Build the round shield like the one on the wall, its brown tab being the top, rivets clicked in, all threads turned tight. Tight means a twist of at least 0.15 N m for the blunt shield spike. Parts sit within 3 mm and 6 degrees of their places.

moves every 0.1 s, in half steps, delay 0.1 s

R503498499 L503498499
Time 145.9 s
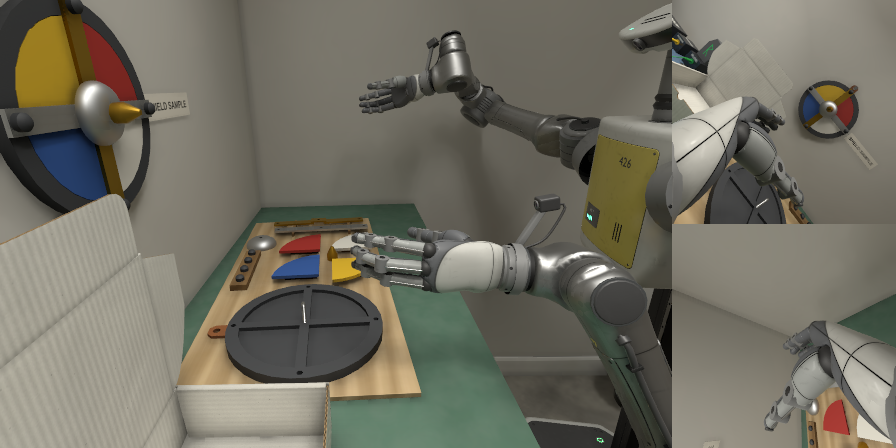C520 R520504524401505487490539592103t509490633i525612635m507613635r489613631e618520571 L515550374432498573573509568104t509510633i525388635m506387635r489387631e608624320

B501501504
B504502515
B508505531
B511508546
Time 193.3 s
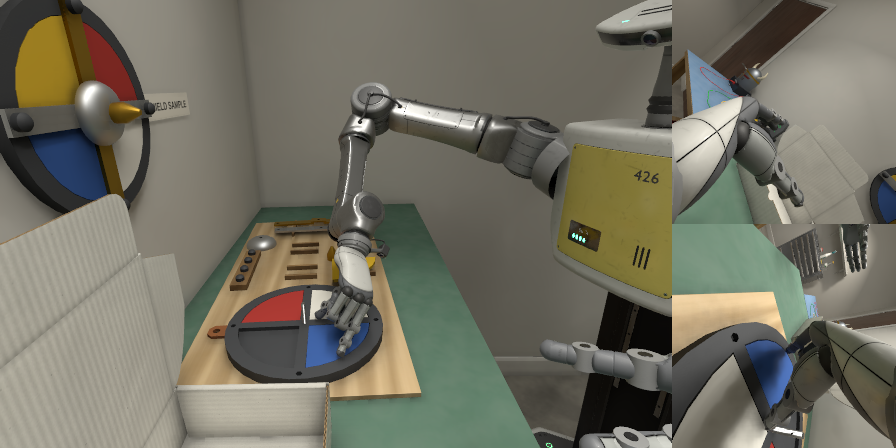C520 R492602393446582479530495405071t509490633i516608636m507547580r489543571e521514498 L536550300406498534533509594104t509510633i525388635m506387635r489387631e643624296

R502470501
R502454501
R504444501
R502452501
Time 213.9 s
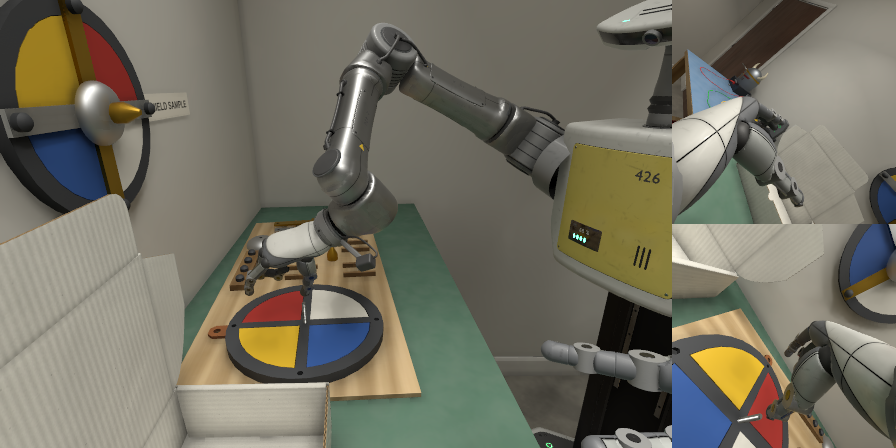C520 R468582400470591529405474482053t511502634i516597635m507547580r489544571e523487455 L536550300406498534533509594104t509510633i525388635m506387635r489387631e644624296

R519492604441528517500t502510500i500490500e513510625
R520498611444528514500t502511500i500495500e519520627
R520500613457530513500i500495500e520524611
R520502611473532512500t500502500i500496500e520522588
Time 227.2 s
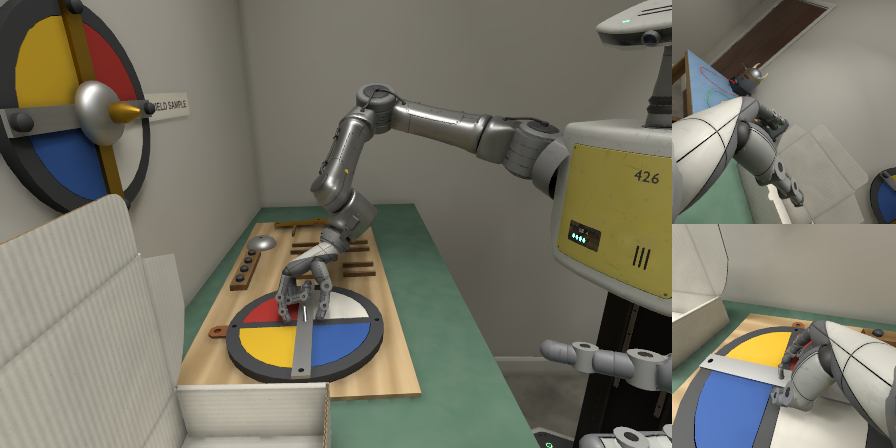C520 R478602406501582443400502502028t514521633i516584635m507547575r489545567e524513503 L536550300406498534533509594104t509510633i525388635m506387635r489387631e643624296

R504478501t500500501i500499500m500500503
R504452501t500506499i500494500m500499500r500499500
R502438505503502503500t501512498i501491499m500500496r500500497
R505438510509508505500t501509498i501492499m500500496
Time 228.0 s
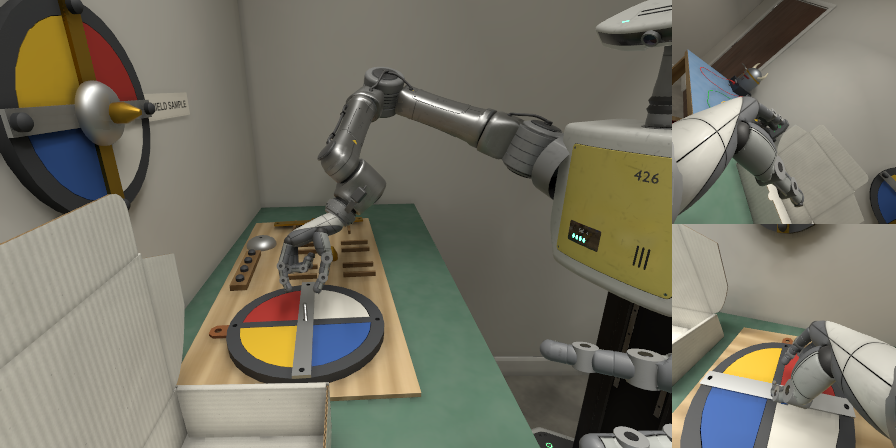C520 R479586409490587451401495511024t514523634i517581636m507547579r490543570e529502505 L536550300406498534533509594104t509510633i525388635m506387635r489387631e643624296

R511474553521528518500e505480491
R510486563521528520500e501488492
R510496569520528522500e498496493
R510498574518528521500e497498490
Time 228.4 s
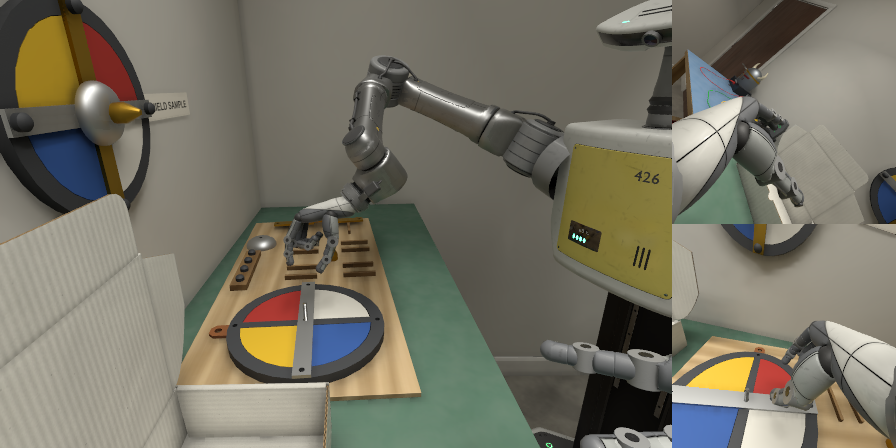C520 R480580420471590469406479527027t514520634i516581636m507547580r489543571e531497504 L536550300406498534533509594104t509510633i525388635m506387635r489387631e643624296

R512500574518530521500
R510500575518530521500
R509502588514532514500
R508502604506532506500
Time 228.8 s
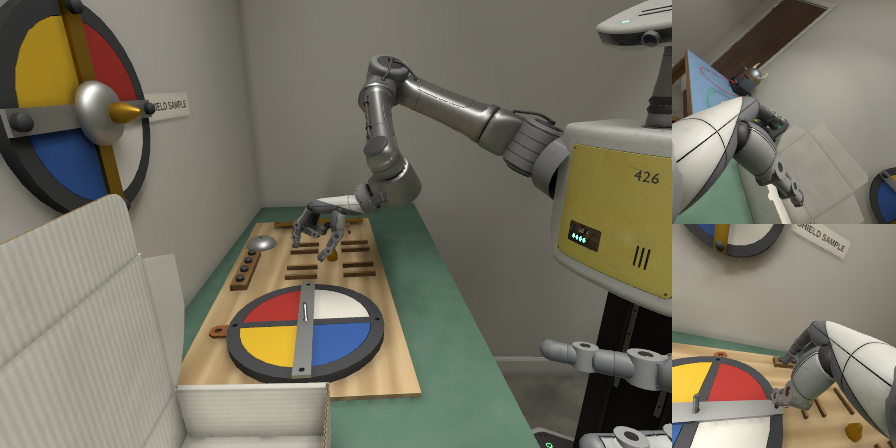C520 R481579436453587487417462541027t514520634i516581636m507547580r489543571e531497503 L536550300406498534533509594104t509510633i525388635m506387635r489387631e643624296

R509500613499532502500
R510500616498532499500
R509500613498534499500e543508558
R508500611499534504500e542510555
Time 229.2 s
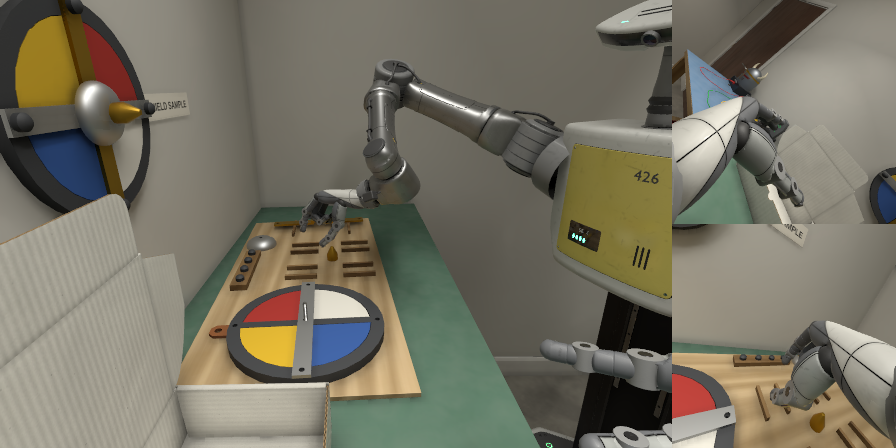C520 R482580458450586499429459558027t514520634i516581636m507547580r489543571e537499515 L536550300406498534533509594104t509510633i525388635m506387635r489387631e643624296

R508500609498532506500e544512551
R510500611500532506500e546512550
R510498611500532506500e549514549
R510498611497532508500e550516545
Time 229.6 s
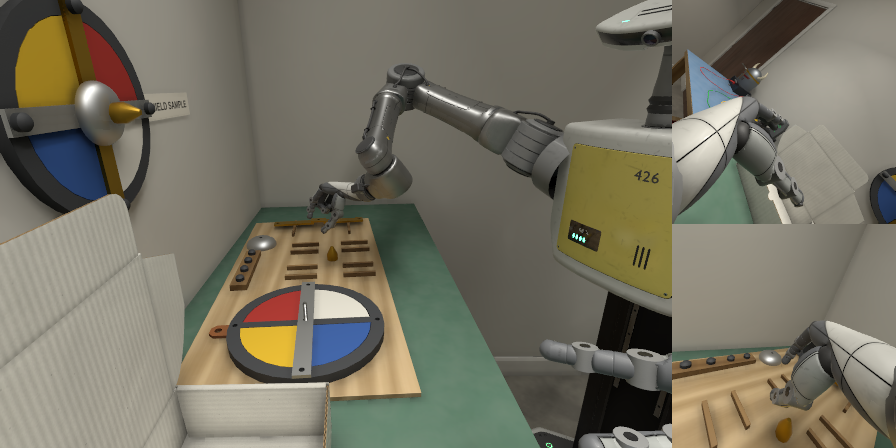C520 R483580482448585509446459573027t514520634i516581636m507547580r489543571e548501526 L536550300406498534533509594104t509510633i525388635m506387635r489387631e643624296

R508498611498532506500
R508498609498532506500
R508500609499532504500
R508498611496530505500
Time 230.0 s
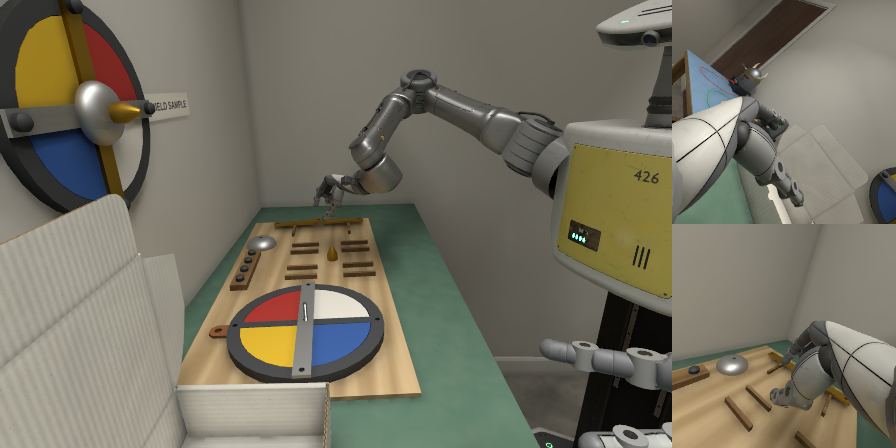C520 R485580505448583519465459584027t514520634i516581636m507547580r489543571e559505536 L536550300406498534533509594104t509510633i525388635m506387635r489387631e643624296

R507496606487526506500
R509496601476522507500
R510496582475516506500
R508496562479512505500
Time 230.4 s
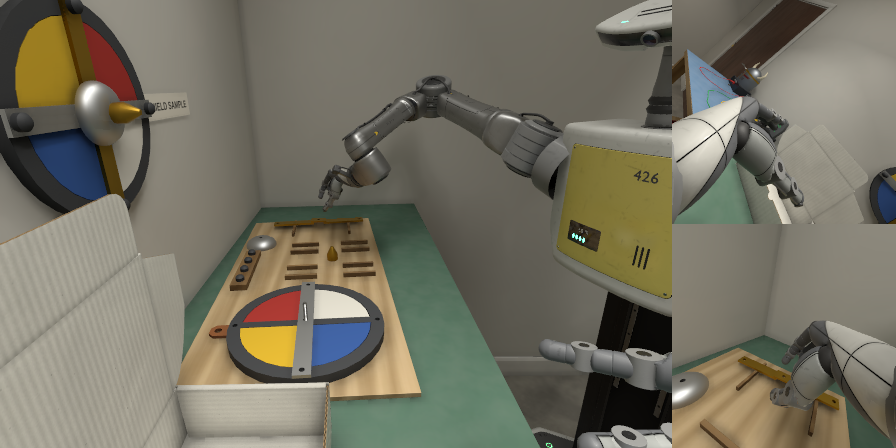C520 R486580528449584521483466593027t514520634i516581636m507547580r489543571e574509545 L536550300406498534533509594104t509510633i525388635m506387635r489387631e643624296

R506498551483508505500
R504498548483508505500
R505502559477512505500
R508508568472514507500e548522515
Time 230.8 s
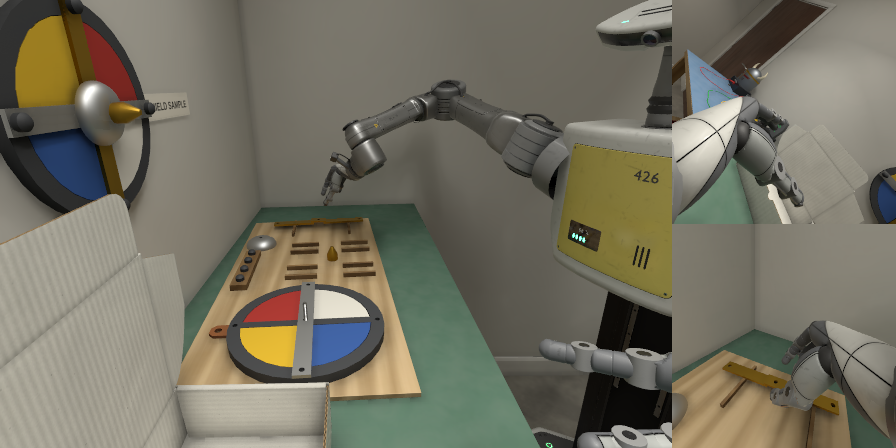C520 R487580539448584513491479597027t514520634i516581636m507547580r489543571e585512549 L536550300406498534533509594104t509510633i525388635m506387635r489387631e643624296

R509520560471512509500
R508528543475508510500
R507522524
R504506508495502502500
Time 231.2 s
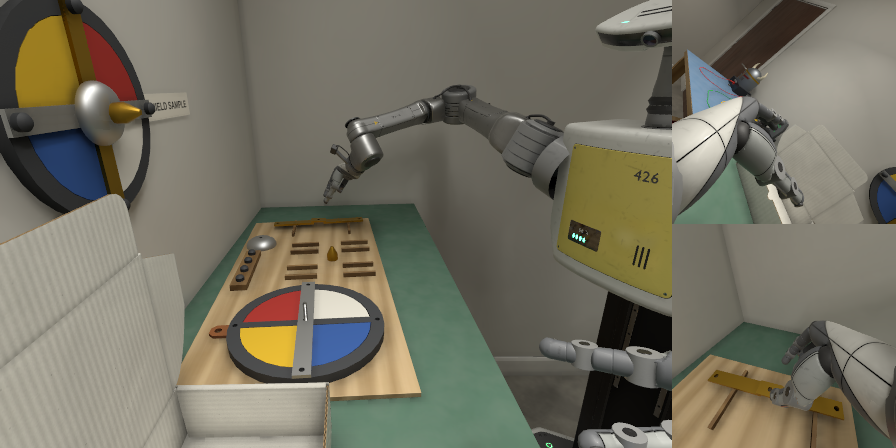C520 R487584551444583501500499600027t514520634i516581636m507547580r489543571e593516551 L536550301406498534533509594104t509510633i525388635m506387635r489387631e643624296

hold
hold
hold
hold
R503498497
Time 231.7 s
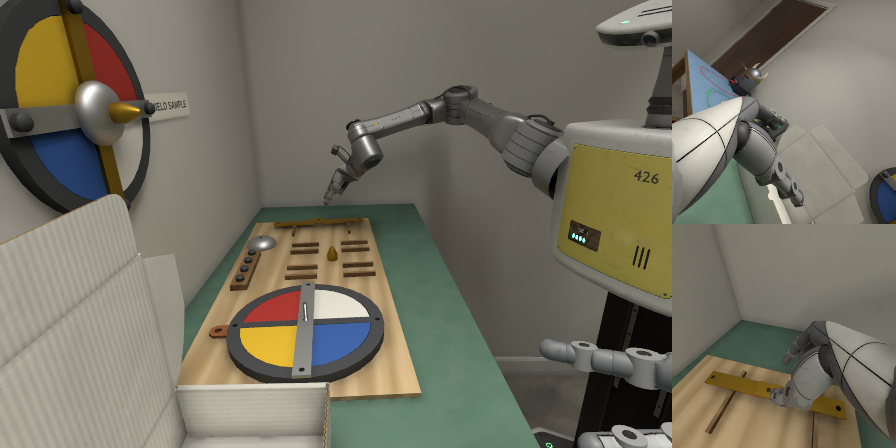C520 R488585552443582500501501600027t514520634i516581636m507547580r489543571e594516551 L536550300406498534533509594104t509510633i525388635m506387635r489387631e643624296

hold
R501496496
hold
hold
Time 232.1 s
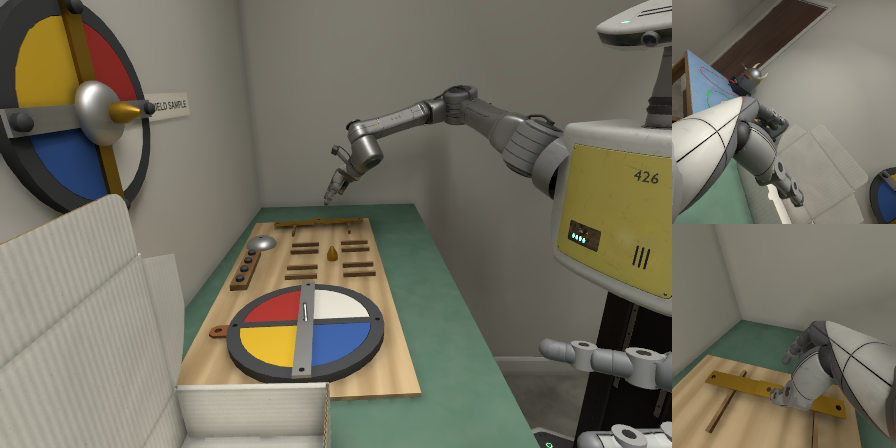C520 R488585552443582500501501600027t514520634i516581636m507547580r489543571e594516551 L536550300406498534533509594104t509510633i525388635m506387635r489387631e643624296

hold
R492514499
R479532499
R471546498502498501500
R471550498
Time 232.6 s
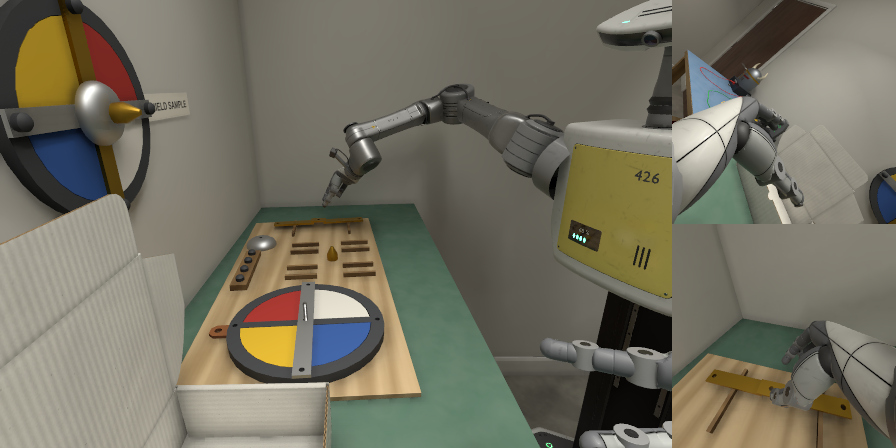C520 R485589552443582500501501600027t514520634i516581636m507547580r489543571e590515550 L536550300406498533533509594104t509510633i525388635m506387635r489387631e643624296

R481548500
R490542499
R498534499
R501528498
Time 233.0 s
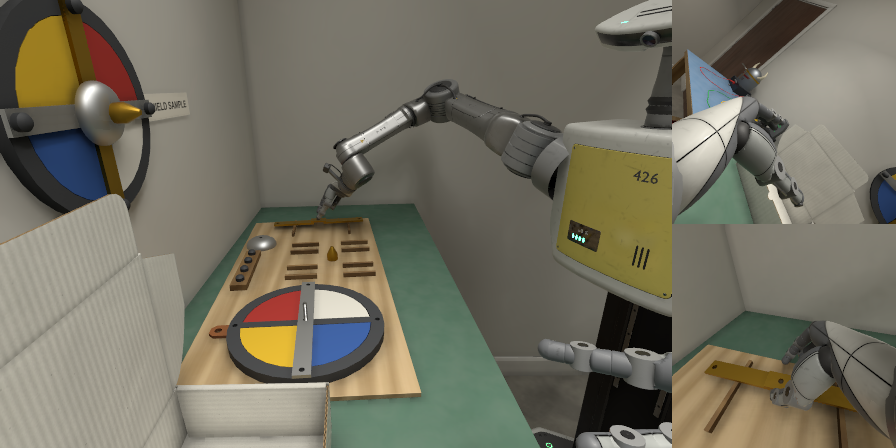C520 R480599552443582500500500600027t514520634i516581636m507547580r489543571e579512547 L536550300406498534533509594104t509510633i525388635m506387635r489387631e643624296

R503516499
hold
hold
Rt500502500i500497500
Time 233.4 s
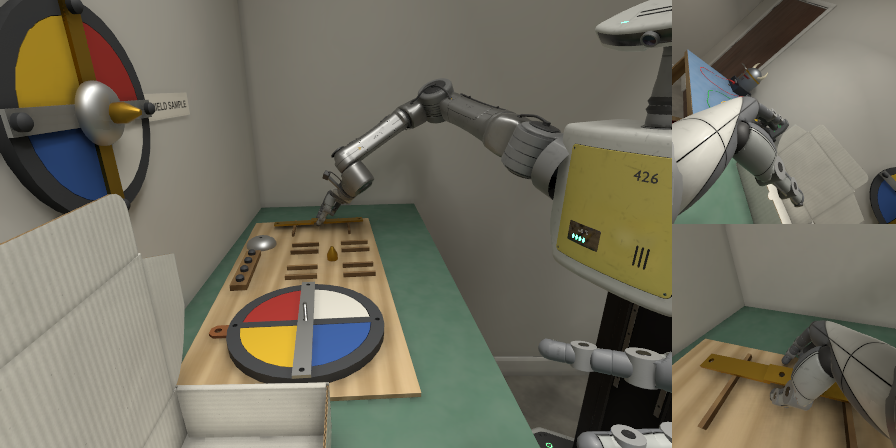C520 R480603552443582500500500600027t514520634i516581636m507547580r489543571e576512546 L536550300406498534533509594104t509510633i525388635m506387635r489387631e643624296

Rt501505500i500494500
Rt501509500i500491500
Rt502510500i500489500
Rt502510500i500493499
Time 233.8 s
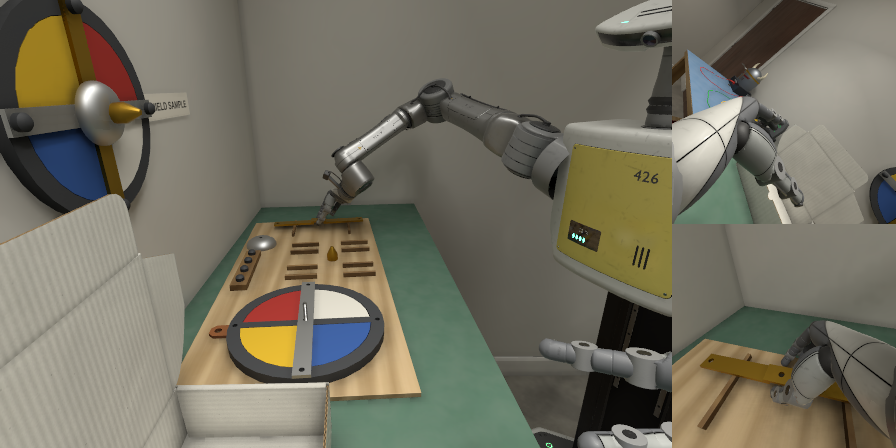C520 R480603552443582500500500600020t514525634i516576636m507547580r489543571e576512546 L536550300406498534533509594104t509510633i525388635m506387635r489387631e643624296

Rt500502500i500497499
Rt500502499i501494498m500500499
Rt500506498i501489498m500500496r500500497
Rt500508498i501490498
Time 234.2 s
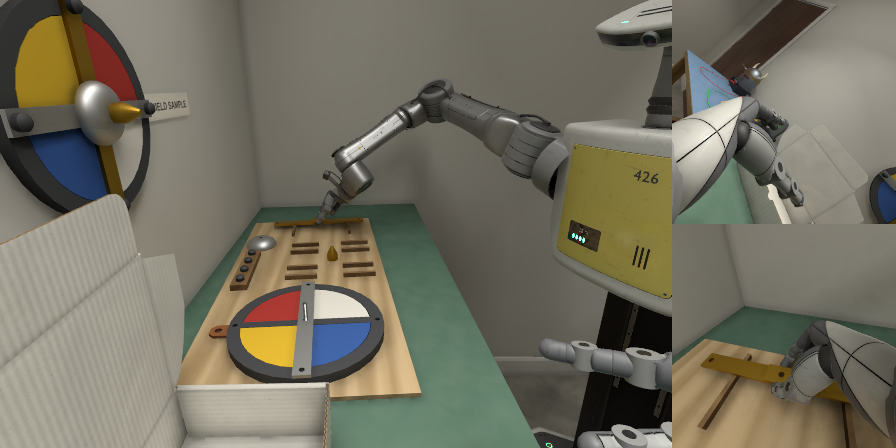C520 R480603552443582500500500600014t515529634i516572635m507547580r489543571e576512546 L536550300406498534533509594104t509510633i525388635m506387635r489387631e643624296

Rt501510498m500500496r500500497
Rt500510498m500500497r500500497
Rt500510498m500500497r500500497
Rt500509498m500500497r500500497
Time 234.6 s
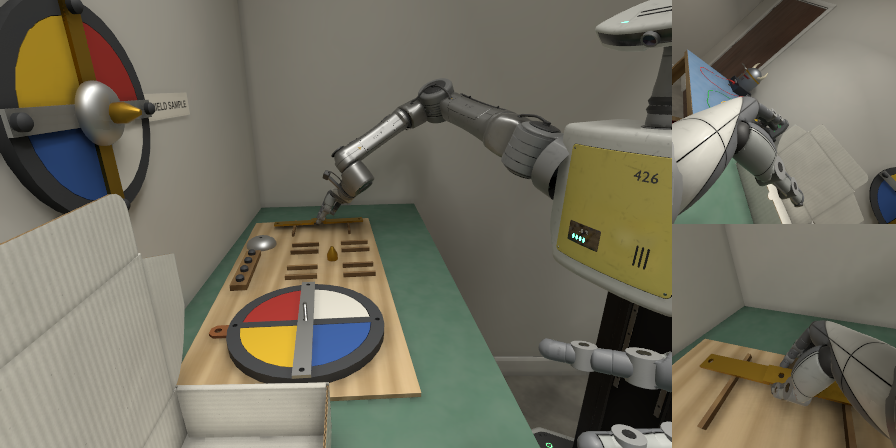C520 R480603552443582500500500600014t515528634i516570636m507547575r490543567e576512546 L536550300406498534533509594104t509510633i525388635m506387635r489387631e643624296

R503494499t500509498m500500497r500501497
R503482499
R503468499t500509498m500500497r500501497
R503458499
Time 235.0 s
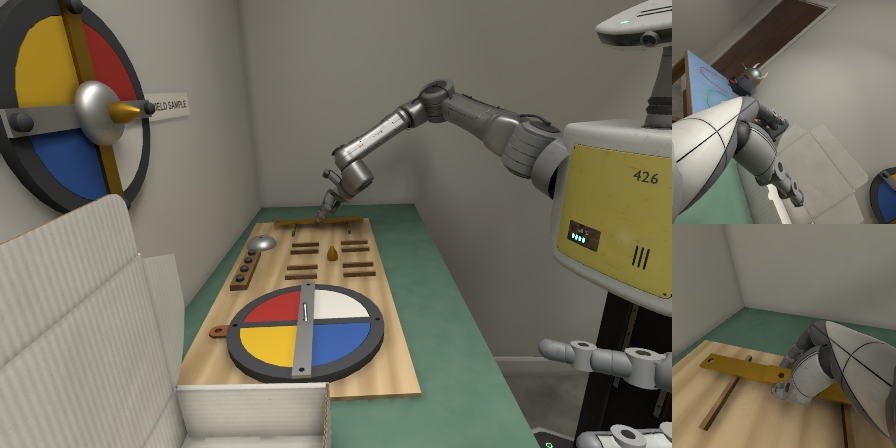C520 R480601552443582500500500600014t515528634i516570636m507547571r489544563e577512547 L536550300406498534533509594104t509510633i525388635m506387635r489387631e643624296

R503454499
R502442494t500509498m500501498r499501499
R501434485
R501442456
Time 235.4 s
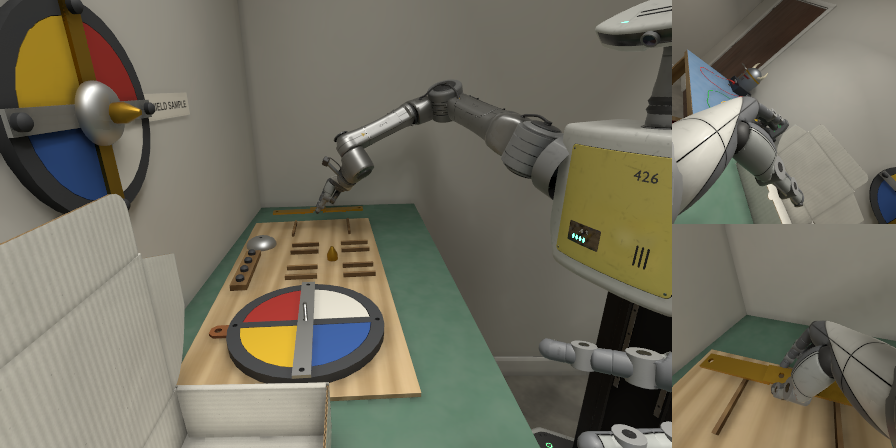C520 R480591551443582500500500600014t515528634i516570636m507548569r489545561e582513548 L536550300406498534533509594104t509510633i525388635m506387635r489387631e643624296

R501460424
R501480401500502500500t500509498r500501499
R500492392t500509498m500501500
R500498390t500509498
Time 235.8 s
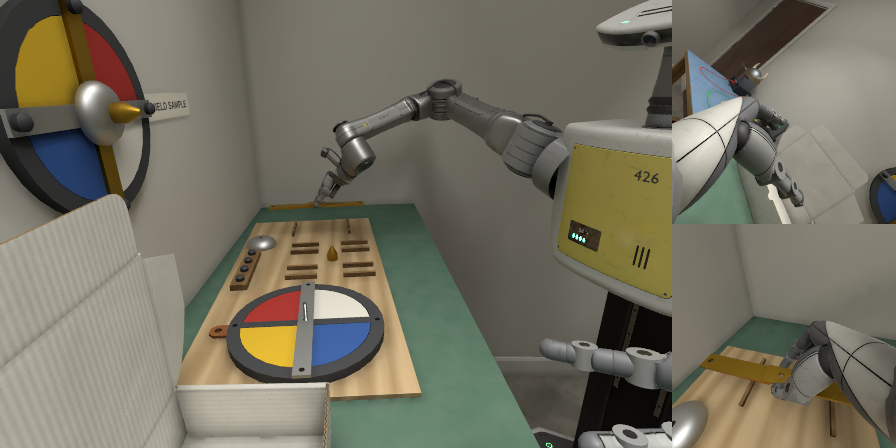C520 R480584536443582500501500600014t515528634i516570636m507548568r488546560e580511547 L536550300406498533533509594104t509510633i525388635m506387635r489387631e643624296

R500498390t500509498
R502498391t500509498
R502498391t500509498
R502500391500500500500t500509498
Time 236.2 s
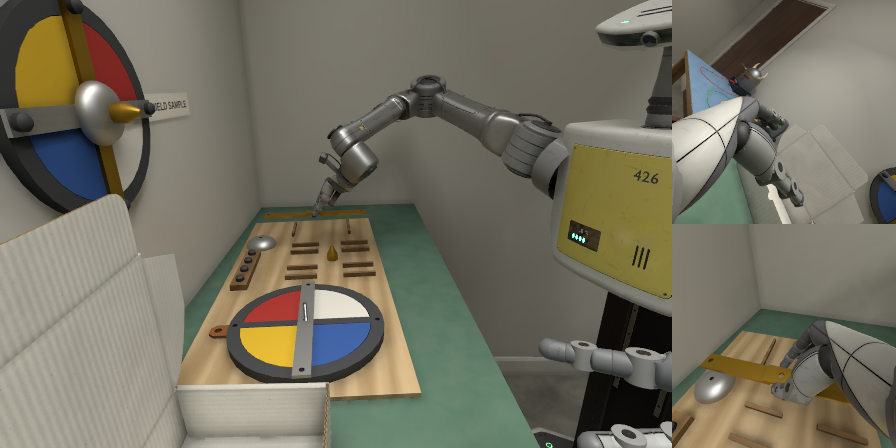C520 R480584513443582501501500600014t515528634i516570636m507549568r489547560e567508541 L536550300406498533533509594104t509510633i525388635m506387635r489387631e643624296

R500498390t500509498e414482438
R502498392t500509498
R502496392t500509498
R502498392t500509498
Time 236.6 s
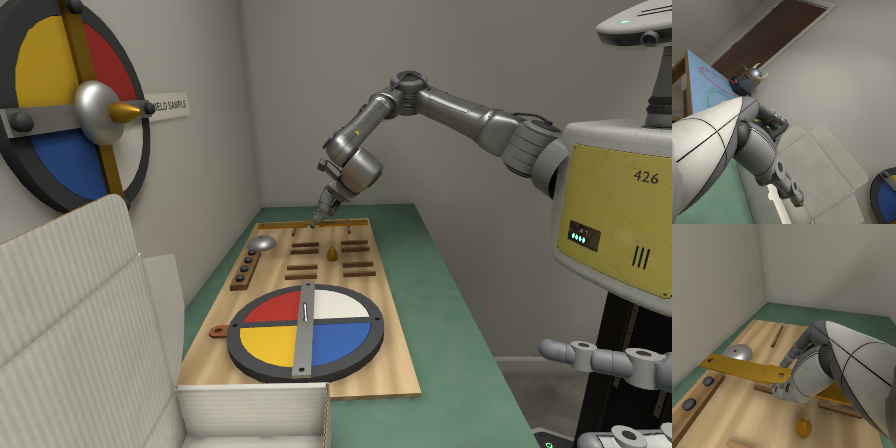C520 R480584491443582501501500600014t515528634i516570636m507549568r489547560e550505530 L536550300406498533533509594104t509510633i525388635m506387635r489387631e643624296

R502498392t500509498
R502500392t500509498e427494411
R502498392t500509498
R502498392t500509498
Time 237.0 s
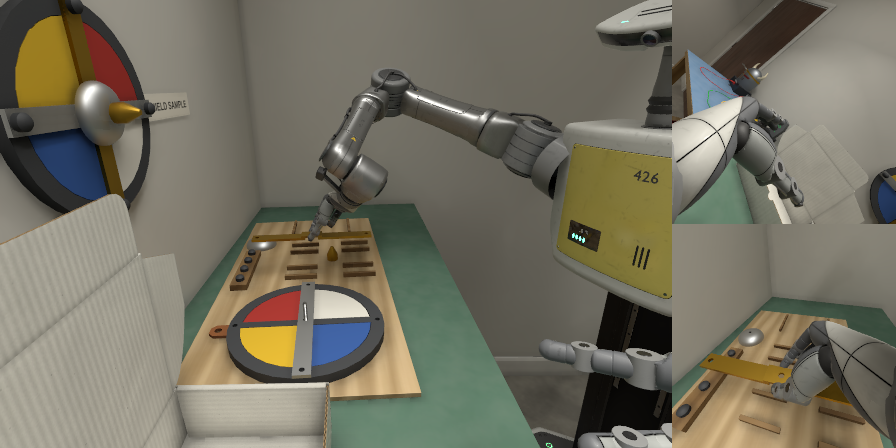C520 R480584469443582501501500600014t515528634i516570636m507549568r489547560e534504513 L536550300406498533533509594104t509510633i525388635m506387635r489387631e643624296

R502498392t500509498
R501498394t500509498
R502498392t500509498e458502396
R502500392t500509498e467488382
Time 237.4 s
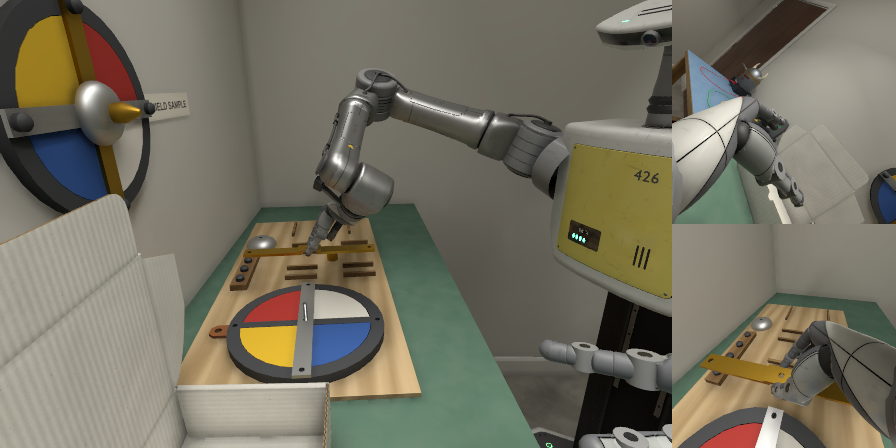C520 R480584446443582501502500600014t515528634i516570636m507549568r489547560e523505494 L536550300406498533533509594104t509510633i525388635m506387635r489387631e643624296

R501498394500500500500t500509498e475488385
R503496395t500509498e483488386
R502498397t500509498e490490389
R502498399t500509498e494500396
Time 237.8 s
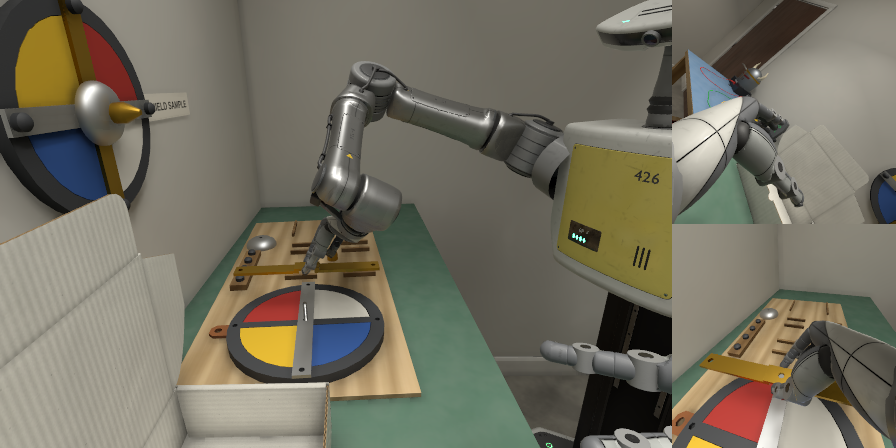C520 R480584424443582502502499600014t515528634i516570636m507549568r489547560e517502471 L536550300406498533533509594104t509510633i525388635m506387635r489387631e643624296

R501500405t500509498e495512411
R502510429t500509498
R501522456497500501500t500509498
R502518482t500509498
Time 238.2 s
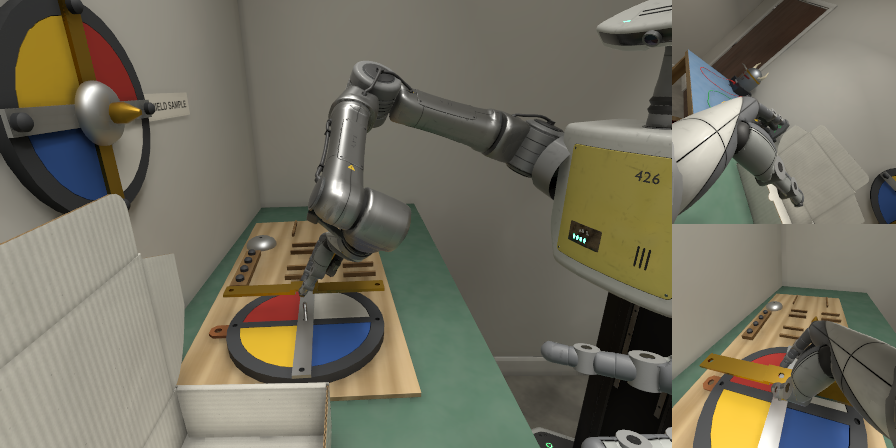C520 R480586406443582502502499600014t515528634i516570636m507549568r489547560e516503451 L536550300406498533533509594104t509510633i525388635m506387635r489387631e643624296

Rt500509498
Rt500509498
Rt500509498
Rt500509498
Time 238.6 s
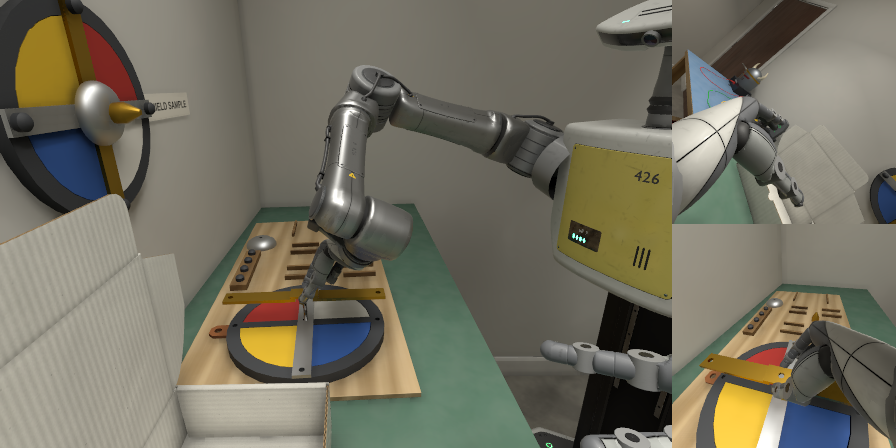C520 R480588405443582501502500600014t515528634i516570636m507549568r489547560e516505449 L536550300406498534533509594104t509510633i525388635m506387635r489387631e643624296

Rt500509498
R501500504t500509498
R500500506t500509498
R500500506t500509498
Rt500509498
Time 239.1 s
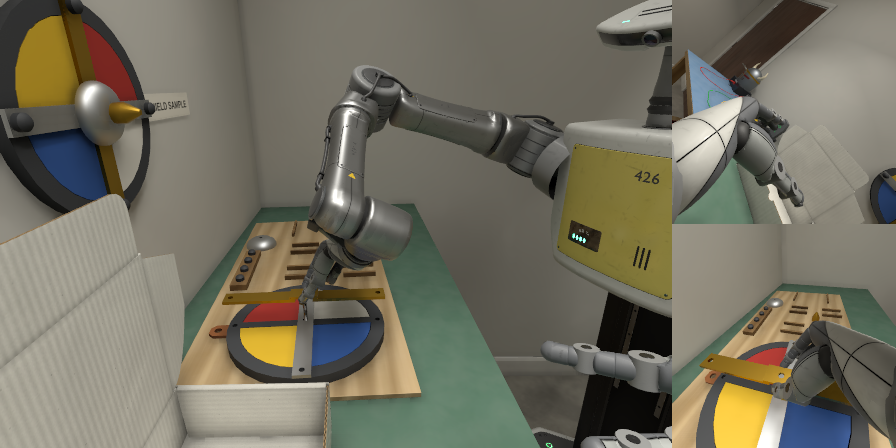C520 R480588405443582501502500600014t515528634i516570636m507549568r489547560e515506449 L536550300406498534533509594104t509510633i525388635m506387635r489387631e643624296

Rt500510498
Rt500510498
R503502503t500509498
R502512505t500509498
R502522505t500509498
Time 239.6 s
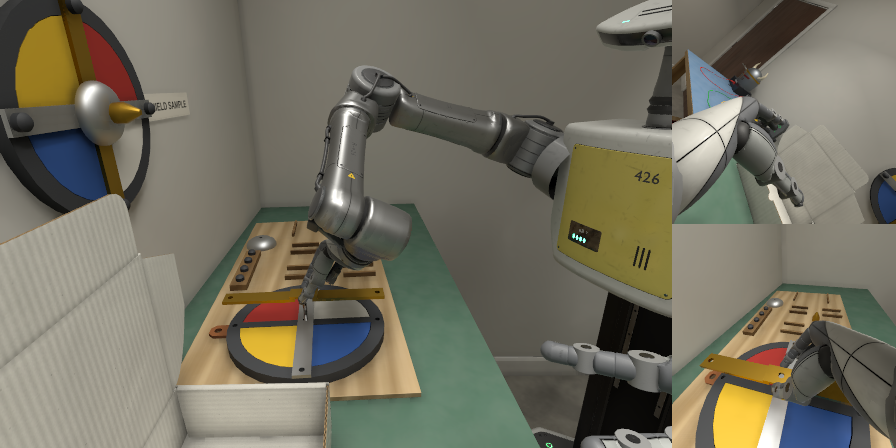C520 R480588405443582501502500600014t515529634i516570636m507549568r489547560e515506449 L536550300406498534533509594104t509510633i525388635m506387635r489387631e643624296

R501524504t500509498
R501524503t500509498
R504528501t500509498
R504532501t500509498
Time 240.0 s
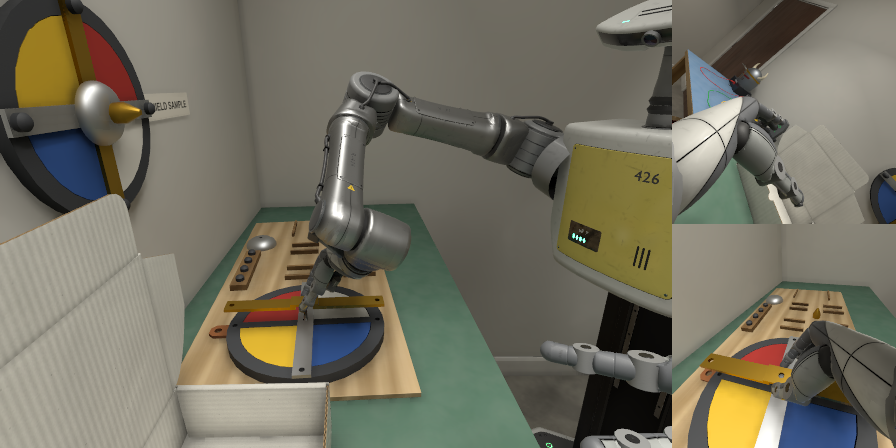C520 R479593406443582501502500600014t515529634i516570636m507549568r489547560e514509448 L536550300406498534533509594104t509510633i525388635m506387635r489387631e643624296

R501534503t500509498
R501530503t500509498
Rt500509498
Rt499509498
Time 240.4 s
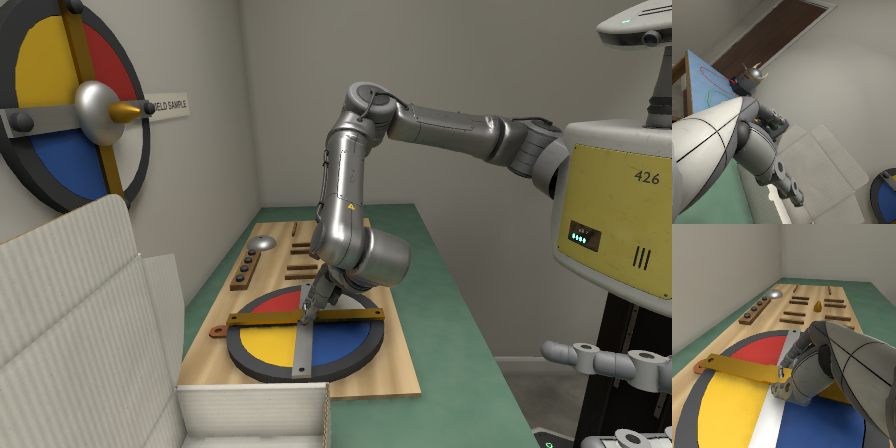C520 R479600405443582501502500600014t515529634i516570636m507549568r489547560e513513447 L536550300406498534533509594104t509510633i525388635m506387635r489387631e643624296

Rt499508498
Rt499508498
Rt500505499i501495499
Rt500501500i500499500
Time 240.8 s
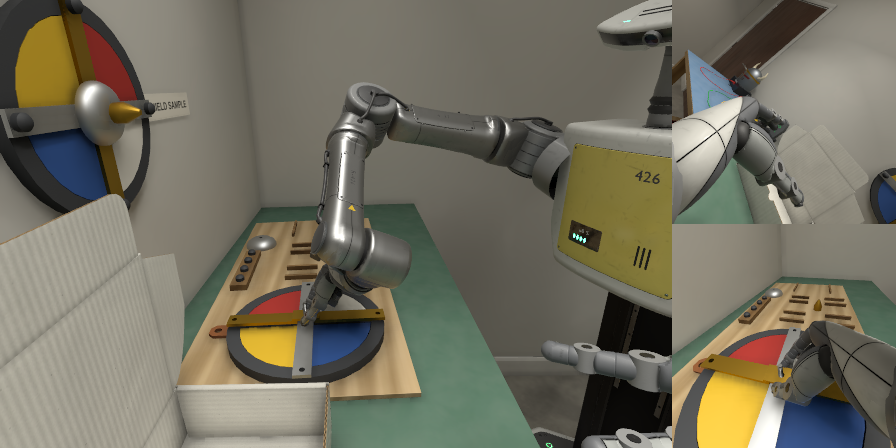C520 R480600405442582501502501600014t515529634i516571636m507549568r489547560e513514447 L536550300406498534533509594104t509510633i525388635m506387635r489387631e643624296

Rt500499500i500501500
hold
Rt500498500i500501500
hold
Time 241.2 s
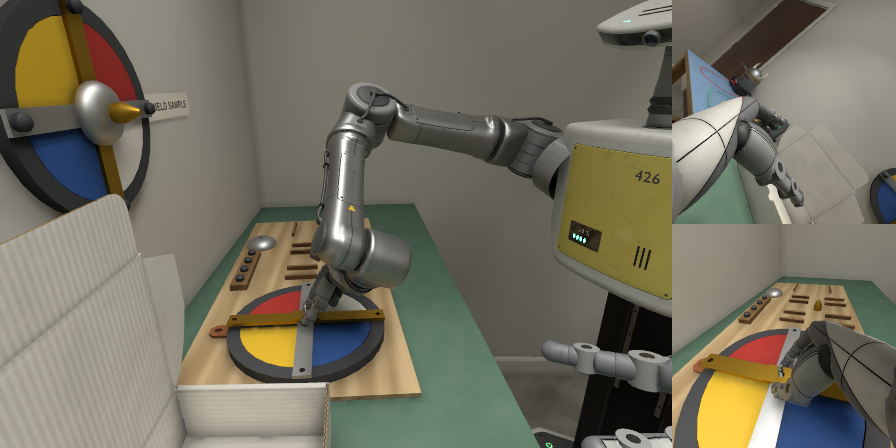C520 R480600405443582501502501600016t515529634i516573636m507549568r489547560e513514447 L536550300406498534533509594104t509510633i525388635m506387635r489387631e643624296

Rt499494500i500504499
R501502503t498489500i500510499m500499505r500498505
Rt498487500i500510499m500498508r501497507
Rt498487501i500505500m500498508r501498508
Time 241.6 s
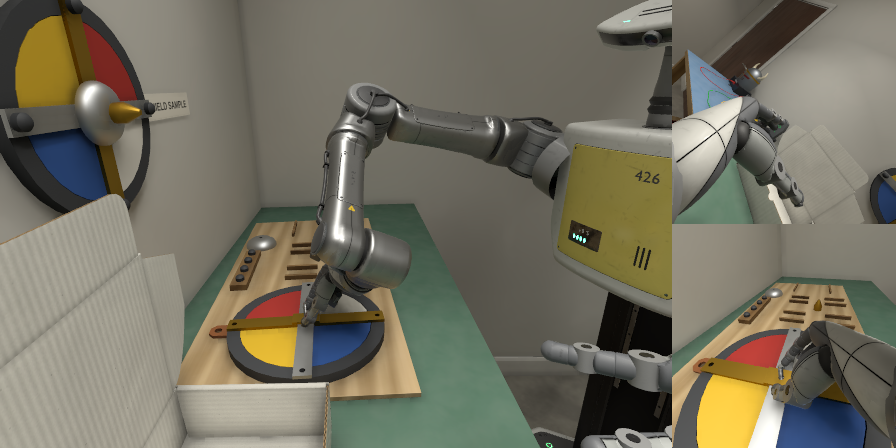C520 R480600406443582501502500600022t514525633i516579635m507548571r489545562e513514447 L536550300406498534533509594104t509510633i525388635m506387635r489387631e643624296

Rt498488501m499500506r500499506
Rm499500504r500500504
R502494501t498491501m500500503
R502472501i500499500m500500502r500500501
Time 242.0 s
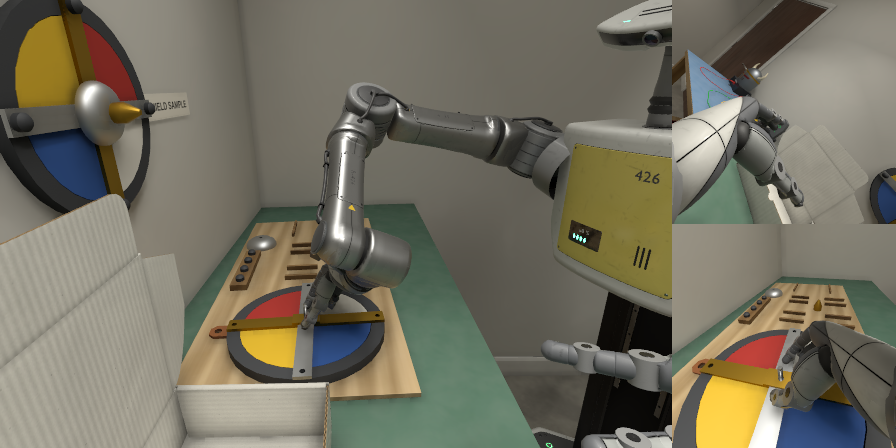C520 R480600406443582501502501600030t513518634i516582635m506547579r489544570e513514447 L536550300406498534533509594104t509510633i525388635m506387635r489387631e643624296

R501454503t499497500r500500501
R501448503t501506500
R501462503t501508500
R501480503
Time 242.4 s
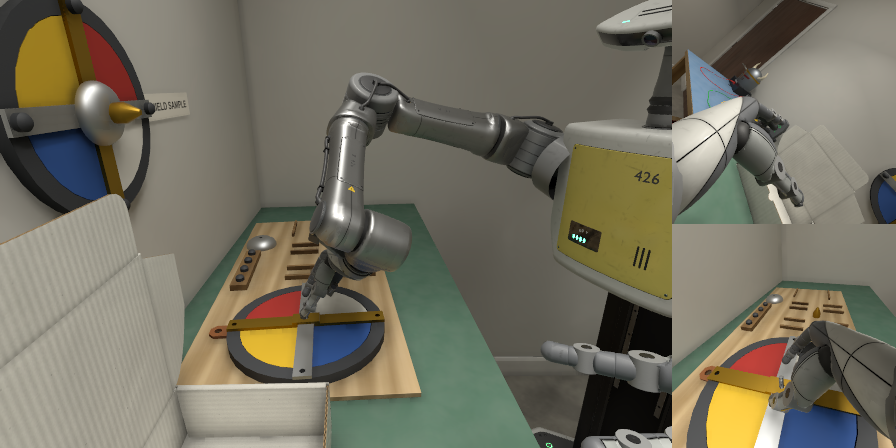C520 R480592405443582501502500600033t513515634i516582635m507547580r489544571e514509449 L536550300406498534533509594104t509510633i525388635m506387635r489387631e643624296

hold
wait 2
Ri500501501
Rt499494501i500508502
Rt497484501i500518501
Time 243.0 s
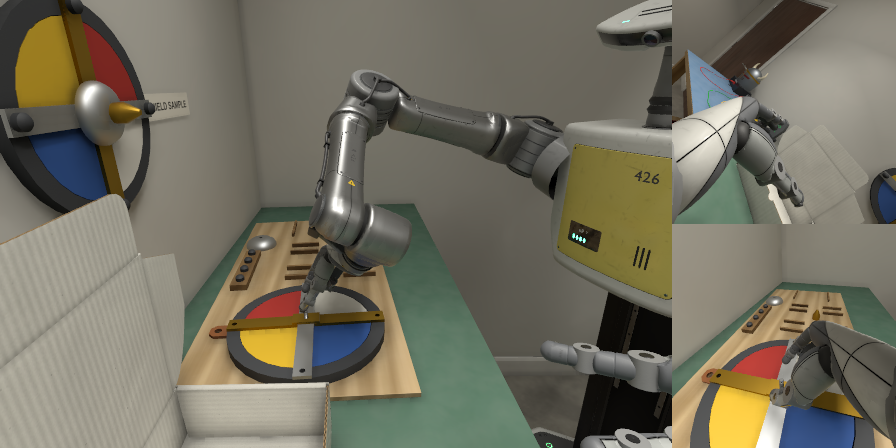C520 R480591405443582501502500600028t513520634i516582635m507547580r489544571e515507449 L536550300406498534533509594104t509510633i525388635m506387635r489387631e643624296

Rt496475500i500525499
Rt496477497i500521497
hold
hold
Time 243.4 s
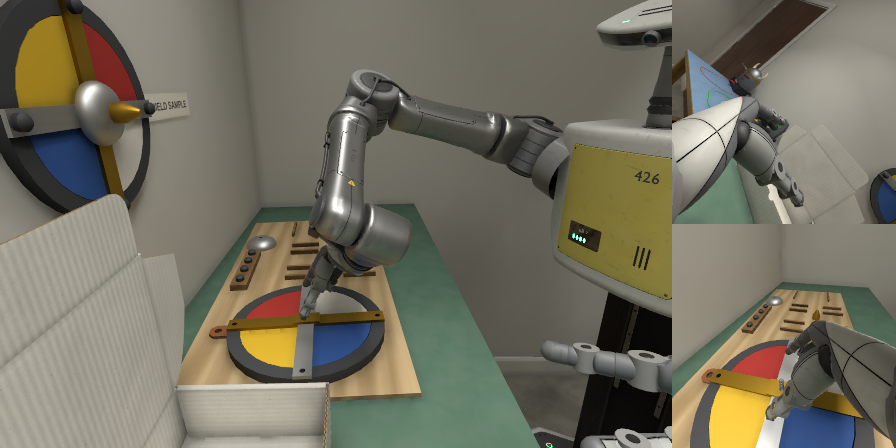C520 R480591405443582501502500600065t510496635i516609635m507547580r489544571e515507449 L536550300406498534533509594104t509510633i525388635m506387635r489387631e643624296

hold
Rt500499500
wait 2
R493476513499492496500t501507501i500501500
R483454526498484493500t501510501i500497500
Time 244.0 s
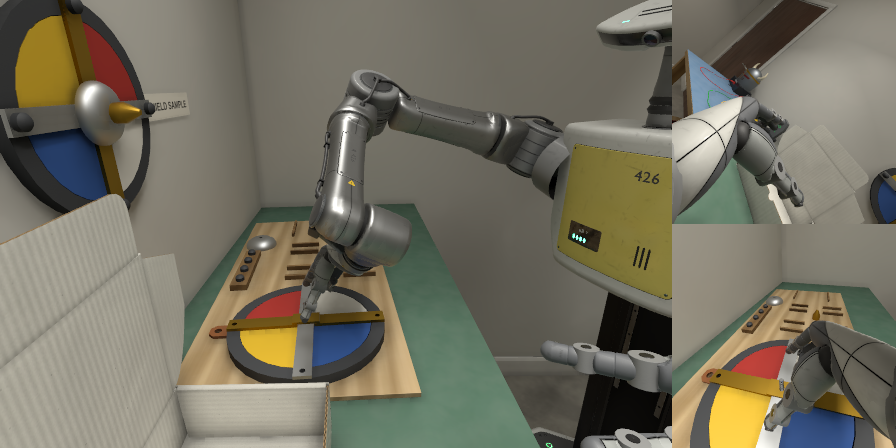C520 R480591405443582501502500600071t509490633i516607636m507547580r489544571e515507449 L536550300406498534533509594104t509510633i525388635m506387635r489387631e643624296

R469444546500476494500t502512501i500493500
R457454561503470497500t502511500i500491499
R447470573506468500500t502511497i500491499
R440488581509470505500t502511493i500491495
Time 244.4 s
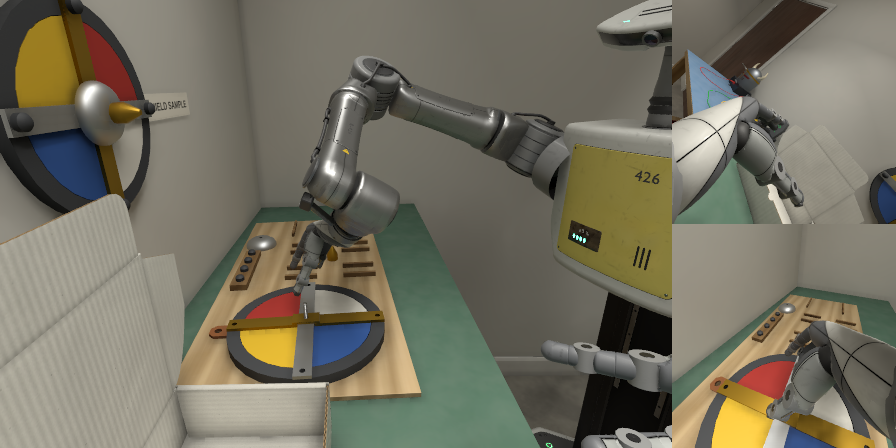C520 R474581413447584493486500599054t511503634i516600636m507547580r489544571e517500463 L536550300406498534533509594104t509510633i525388635m506387635r489387631e643624296

R437496584514472507500t502510491i500490493
R437498584518474508500t502510491i500490490e514492556
R438498580520476509500t502510494i500491492
R441498577520476505500t502509498i501491496
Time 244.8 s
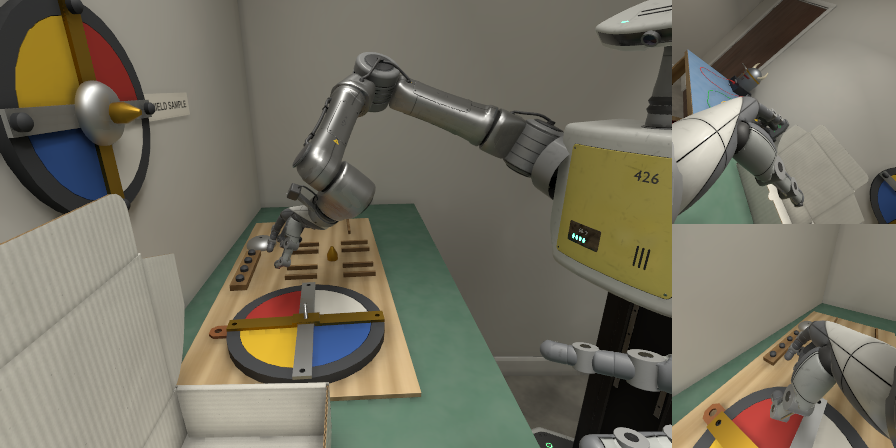C520 R460580429446583490466490594033t514517625i516586628m507547580r489544571e521497478 L536550300406498534533509594104t509510633i525388635m506387635r489387631e643624296

R446498570517478493500i501496499
R450496563513478481500i500496500
R456498554509480475500t500502500i500496500
R459502551507480473500t498493502i500496499
